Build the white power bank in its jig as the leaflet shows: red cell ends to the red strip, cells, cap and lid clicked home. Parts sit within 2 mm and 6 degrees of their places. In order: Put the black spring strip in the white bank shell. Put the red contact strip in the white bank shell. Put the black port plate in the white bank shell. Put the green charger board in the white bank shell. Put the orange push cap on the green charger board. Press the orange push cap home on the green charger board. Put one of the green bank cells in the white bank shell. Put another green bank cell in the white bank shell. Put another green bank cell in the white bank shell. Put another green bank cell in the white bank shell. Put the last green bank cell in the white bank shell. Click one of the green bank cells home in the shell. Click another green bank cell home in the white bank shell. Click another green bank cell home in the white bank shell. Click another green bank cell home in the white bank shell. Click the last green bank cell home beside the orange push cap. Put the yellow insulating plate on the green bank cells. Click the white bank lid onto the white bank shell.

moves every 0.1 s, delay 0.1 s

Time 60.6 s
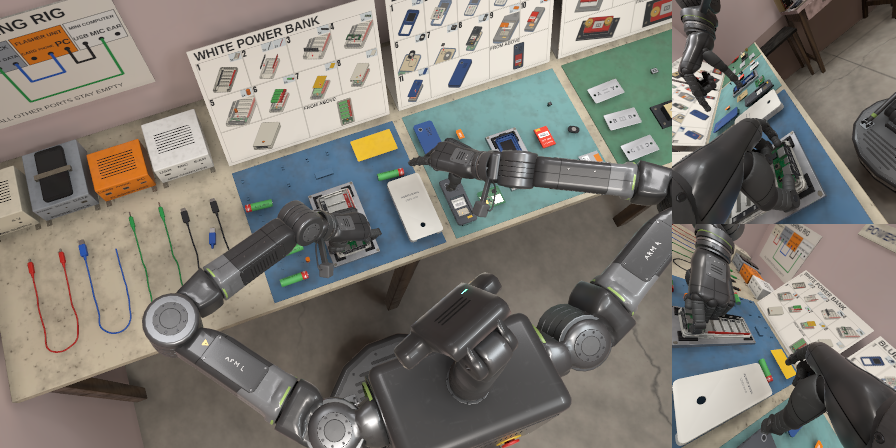C571 R548793385478597513416474548060t515496625i515598626m506544574r490540566l479539560e655738348 L505813350502600497406501467028t516482606i516421610m506455563r490457556l478458551e425751293

L500501499
hold
hold
hold
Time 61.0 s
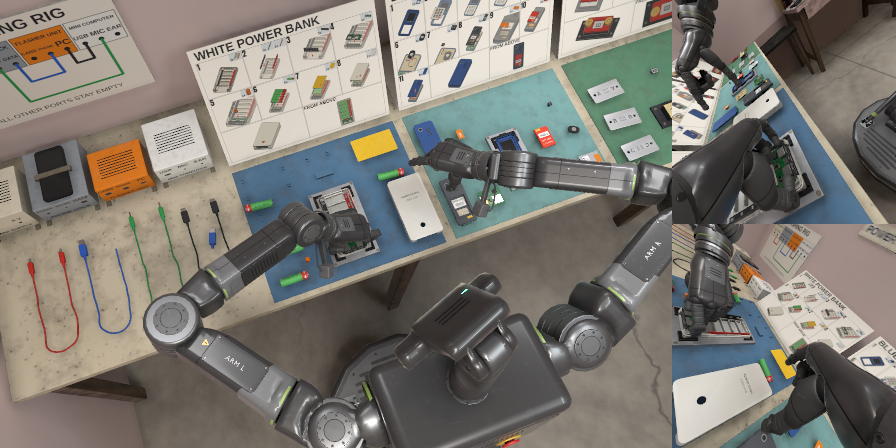C571 R548793385477597513416474548060t515496625i515598626m506544574r490540566l479539560e655738348 L505813350502600497406501467029t516482606i516421610m506455563r490457556l478458551e425751293

hold
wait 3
L500500499t500497500i500504498
L500501499t500499500i500501500
Lt500500499i500500501
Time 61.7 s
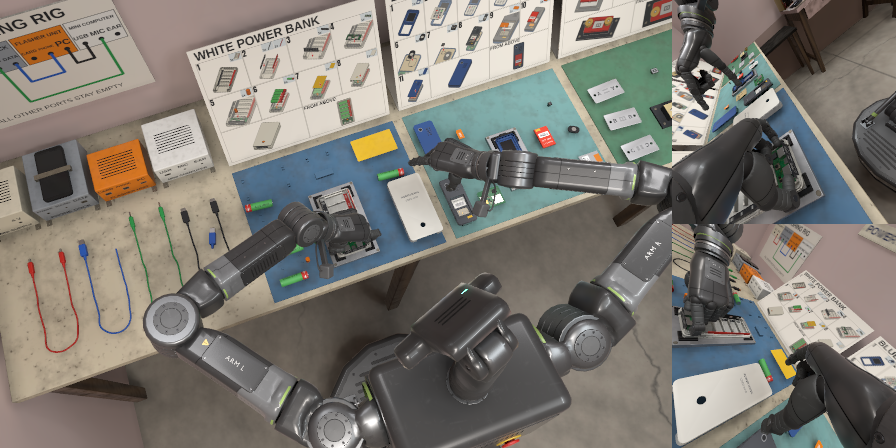C571 R548793385477597513416474548060t515496625i515598626m506544574r490540566l479539560e655738348 L505813350502600497406501467029t516482607i516421609m506455563r490457556l478458551e425751293

L500499499t500499500i500500501
L500498499t500499500
L500495499
L500489499e500491500
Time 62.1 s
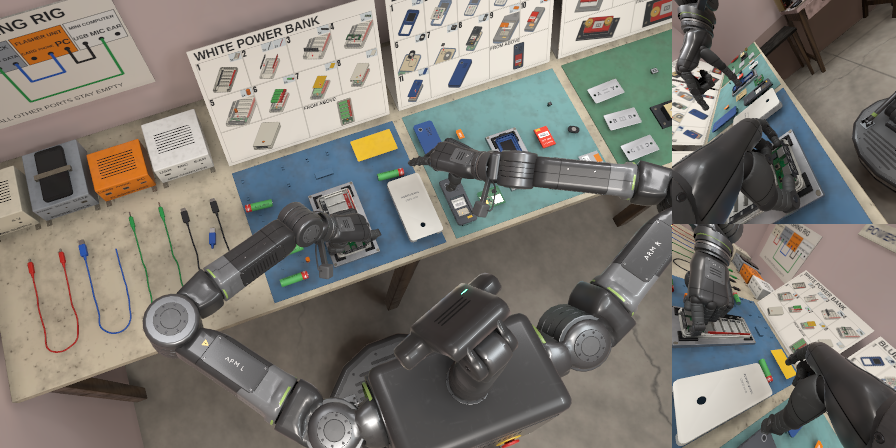C571 R548793385478597513416474548060t515496625i515598626m506544574r490540566l479539560e655738348 L505813350502600497406501467029t516482607i516421610m506455563r490457556l478458551e425751293

L499482499
L499479499
L499480499
L499485499
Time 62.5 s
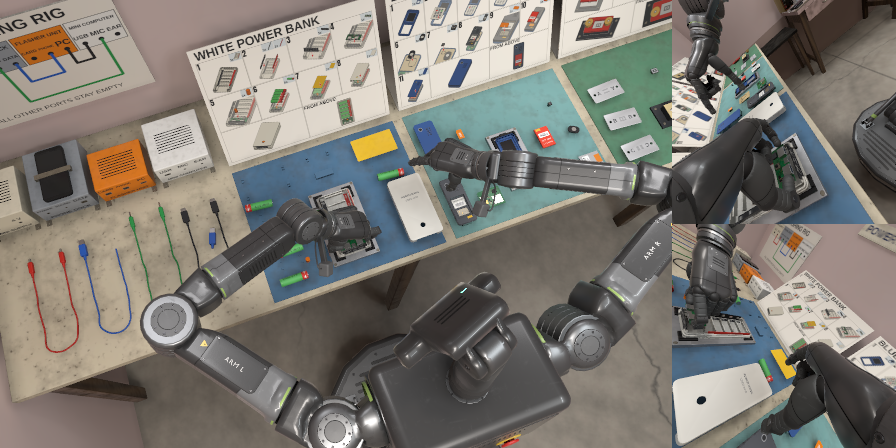C571 R548793385477597513416474548060t515496625i515598626m506544574r490540566l479539560e655739348 L505807350502600497406501467029t516482607i515420610m506455563r490457556l478458551e424747293

L499491499
Li501501499
Li501502499
hold
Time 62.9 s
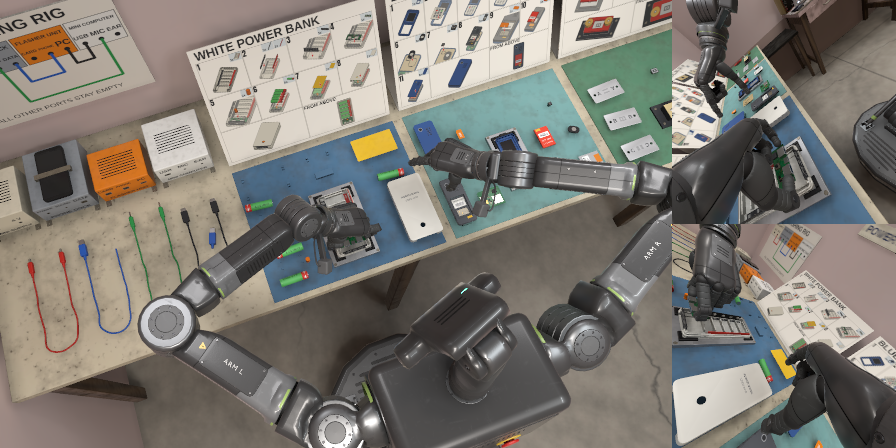C571 R548793385477597513416474548060t515496625i515598626m506544574r490540566l479539560e655739348 L504804350502600497406501467029t516482607i516421609m506455563r490457556l478458551e424747292

hold
Lt500500501i499499502
Lt501504508i498494509m500500502r500500501
Lt499513515i498484514m500501505r500501502l500501501
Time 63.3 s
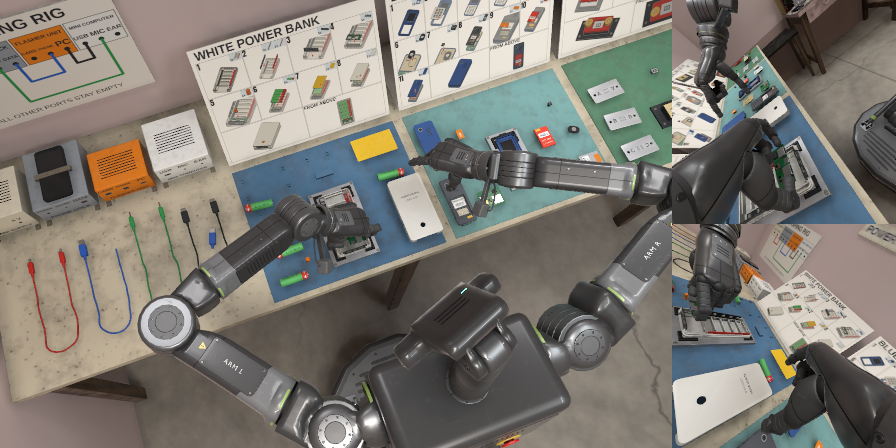C571 R548793385477597513416474548060t515496625i515598626m506544574r490540566l479539560e655739348 L504804350502600497406501467031t516483609i515419613m506455563r490457556l478458551e424747292

Lt499524515i500480512m500502508r500501504l501502503
Lt498524508i501483505m500501508r500502507l501502505
Lt500516502i501493501m500500506r500501505
Lt500506500i501496500
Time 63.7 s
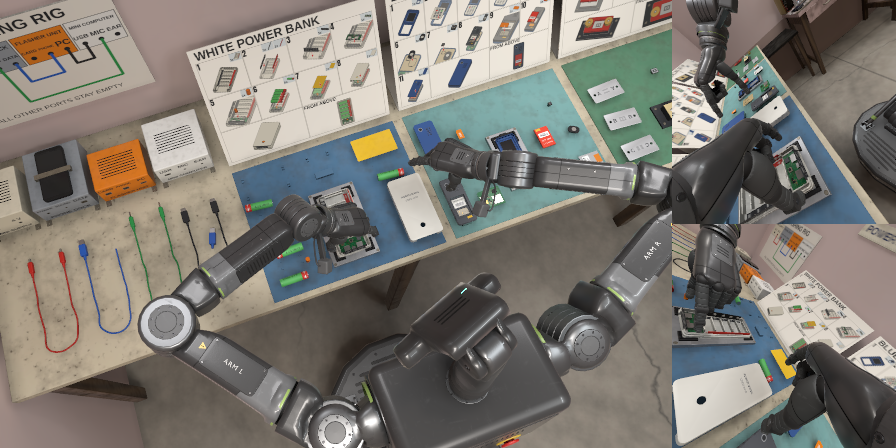C571 R548793385477597513416474548060t515496625i515598626m506544574r490540566l479539560e655739348 L504804350502600497406501467065t515507624i515397624m506457572r490459562l479461555e424747292

Lt500503500m500500502r500500502l500500502
Lr500500502
Lt500495501i500502501r500500503l500500503
L499499499500499500500t500489501i499507501
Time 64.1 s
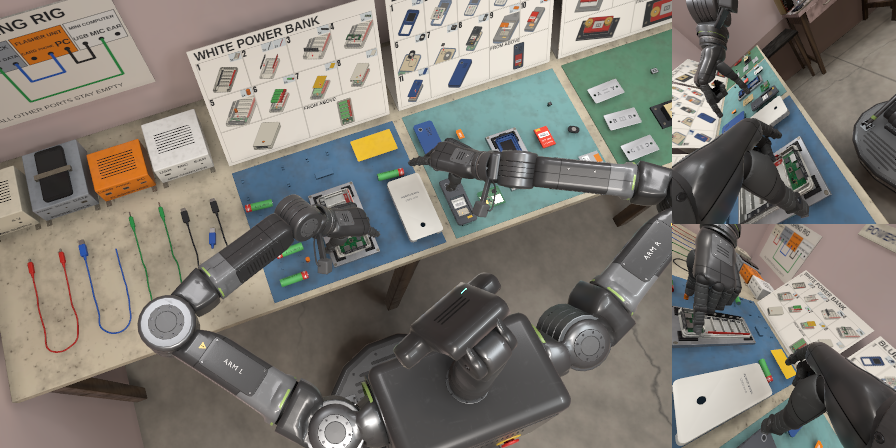C571 R548793385477597513416474548060t515496625i515598626m506544574r490540566l479539560e655739348 L504804350502600497406501467070t515511623i516396624m506457574r490460564l478461558e424747292

L498499499t500484501i499512501
L495499497500498500500t500487500i500513500
L491499496500496500500t500489500i500511500
L486498495500494501500t500488500i500511500
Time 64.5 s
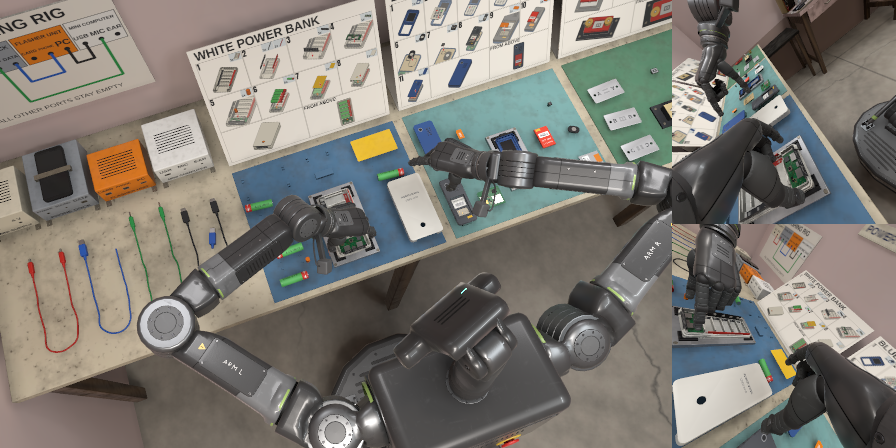C571 R548793385477597513416474548060t515496625i515598626m506544574r490540566l479539560e655739348 L503804349502600497406501465046t515495624i515410625m506457574r490459566l478461559e423747290

L482498494501493501500t500486500i500512500
L480499493501493501500t500488500i500511500
L479500493501492500500t499500500i500501500e491496478
L480499493500492500500t500496499i500505499m500500498r500500499l501500499e491497478
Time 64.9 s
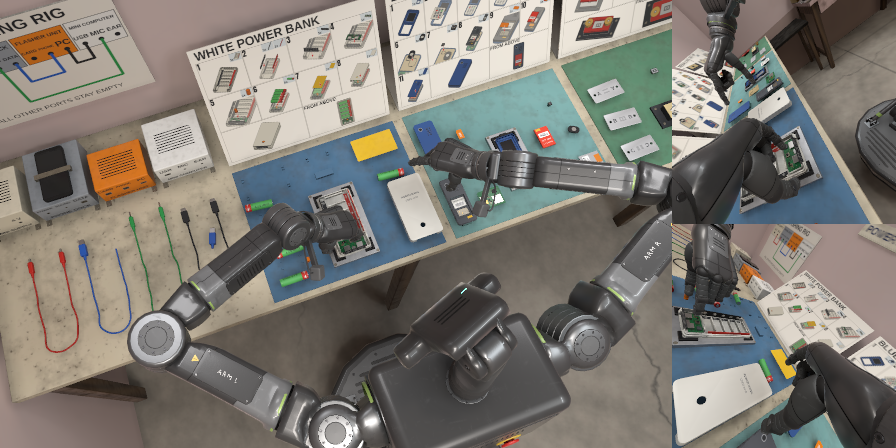C571 R548793385477597513416474548060t515496625i515598626m506544574r490540566l479539560e655739348 L496804347501600498410500456025t515481624i515423626m506457574r490459566l478461559e420746282

L479499493501491501500t500499500i500504500m500499500r500501500l501500500e492499478
L479500493500491501500t500497500e492501478
L479499493500492501500t500498500i500503500
L480500493500492501500t500499500i500501500
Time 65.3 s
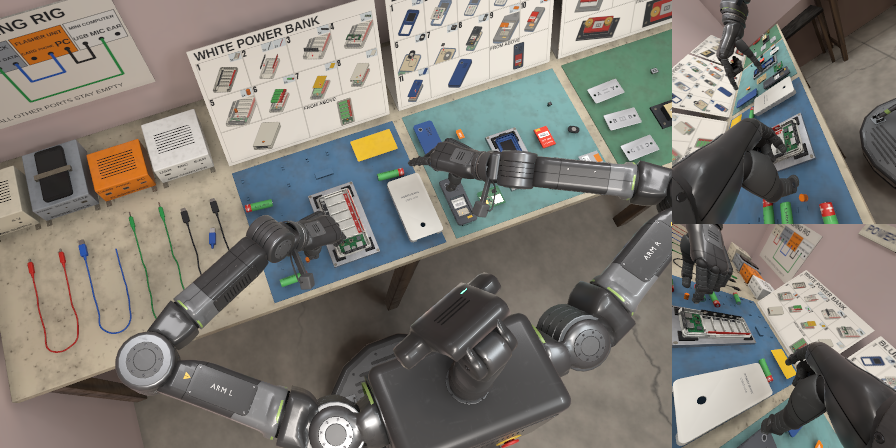C571 R548793385477597513416474548060t515496625i515598626m506544574r490540566l479539560e655739348 L487804345501600499416500445023t515480624i515427625m506456574r490460566l479461559e417746273

L481502494501492501500t500497499i500504499m500501500r500499499
L485506495501494501500t500500501i499500500r500499500
L489508496500496500500t500501500i500499500
L494507497500497500500t500501500i500498500
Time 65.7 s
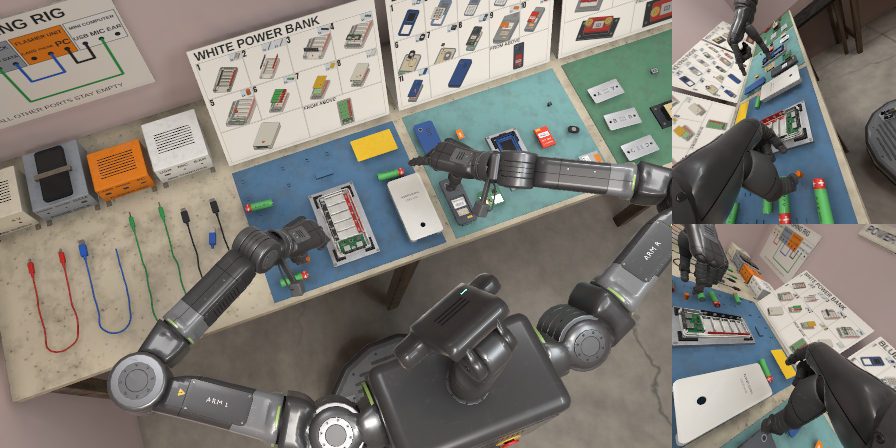C571 R548793385478597513416474548060t515496625i515598626m506544574r490540566l479539560e655739348 L480806343500600500422500438020t515478624i515429625m506457574r490460566l479461559e415747267

L496504499
hold
L500500499
hold
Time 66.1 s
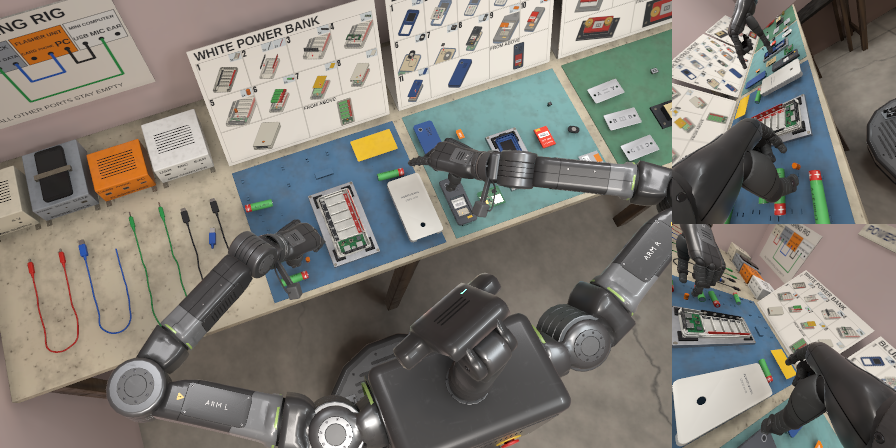C571 R548793385478597513416474548060t515496625i515598626m506544574r490540566l479539560e655739348 L479807342500600500423500436021t515479624i515427625m506457574r490459566l479461559e415748266

hold
L500501499t500496500i500504500
L500504499i500509500
L500510499t500496500i500506500
L500514499t500497500i500504500
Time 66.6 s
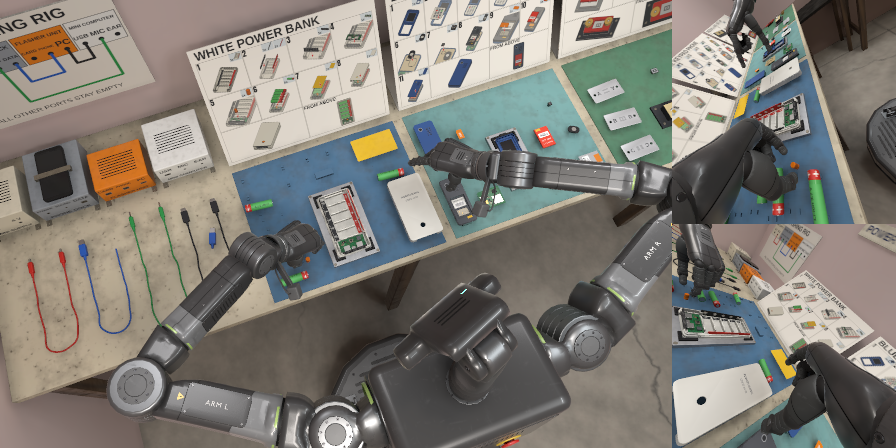C571 R548793385478597513416474548060t515496625i515598626m506544574r490540566l479539560e655739348 L479809342500600500423500436014t515475624i515434625m506457574r490459566l479461559e415749266

L501513500t500497500i500502500
L501508500t500497500
Lt500501500i500499500
L500500499t500496499i500504499m500500499r500500499l500500499
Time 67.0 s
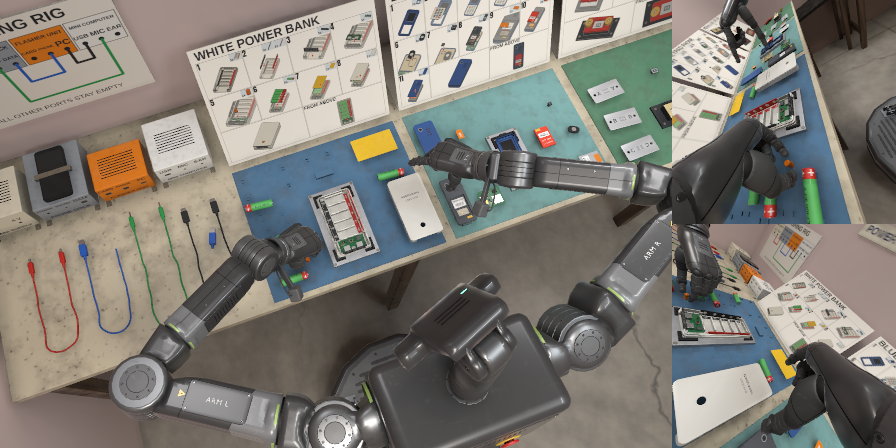C571 R548793385478597513416474548060t515496625i515598626m506544574r490540566l479539560e655739348 L479814342500600499423500436011t515472624i515435625m506457574r490459566l479461559e415750267

Lt500499500i500501500m500499500r500501500l500500501
Ll500501500
Lt500495499i500504499m500500498r500500498l500500499
Lt500497500i500503500m500500501r500499500l501500500
Ll500500501
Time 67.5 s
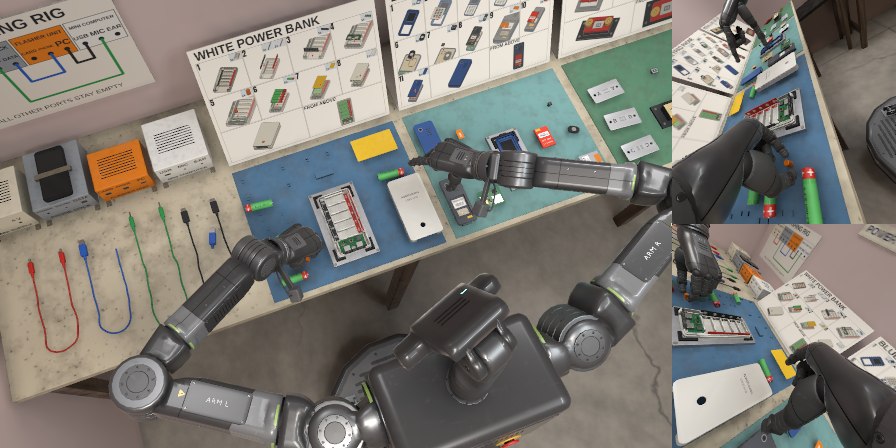C571 R548793385478597513416474548060t515496625i515598626m506544574r490540566l479539560e655739348 L479814342500600500423500436006t515469623i515438625m507456573r490460565l479461559e415750267

Lt500499501i500501501r500500501l500500501
Lt499498501i500503501
Lt500497500i501504500
Lt500496500i501505500
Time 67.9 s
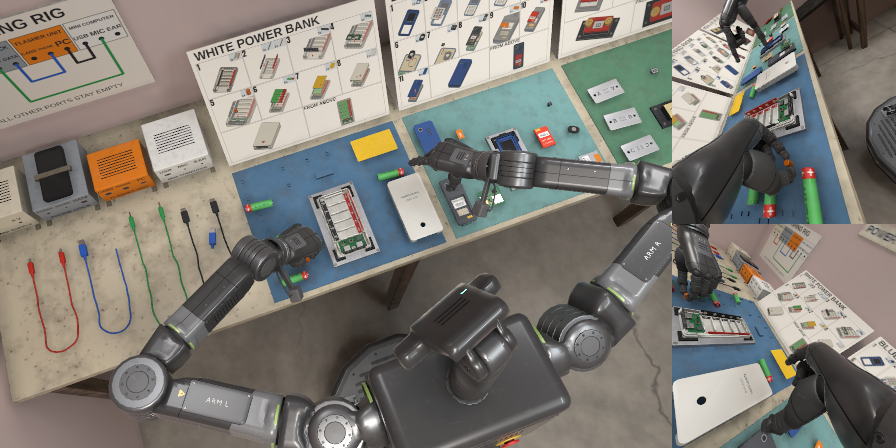C571 R548793385478597513416474548060t515496625i515598626m506544574r490540566l479539560e655739348 L479814342500600500423500436003t515467624i516440626m507456575r490460566l479461560e415750267

Lt500495500i501506500
Lt500499500i500501500
L500499499t500496499i500505498m500500499l500500499
Lt501491497i501509496m500500497r500500497l501500497
